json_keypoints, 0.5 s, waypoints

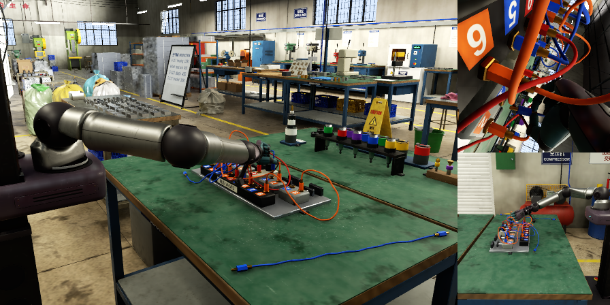R 761 -21 108, 93 -14 -34, 15 99 0, 0, tips 16 37 107, 20 53 108, 6 46 62, -11 44 55, -22 42 50. Base. Camera -91 -1014 510, 53 80 -27, 84 -55 0
{"arm": {"points": [649.7, -4.3, 149.4, 759.7, -30.6, 108.2, 762.7, -10.9, 108.3], "thumb": [15.9, 36.8, 106.6], "index": [20.4, 53.3, 108.1], "middle": [6.4, 45.8, 62.1], "ring": [-10.7, 43.6, 55.2], "little": [-22.5, 41.9, 50.0]}, "base": [0.0, 0.0, 0.000]}

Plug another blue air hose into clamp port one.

{"arm": {"points": [651.0, 3.1, 135.3, 761.1, -23.6, 94.5, 764.0, -3.9, 94.4], "thumb": [18.6, 49.5, 99.9], "index": [20.9, 41.5, 100.7], "middle": [6.5, 45.4, 61.5], "ring": [-10.9, 43.7, 55.2], "little": [-22.0, 42.3, 49.7]}, "base": [0.0, -0.1, 0.000]}
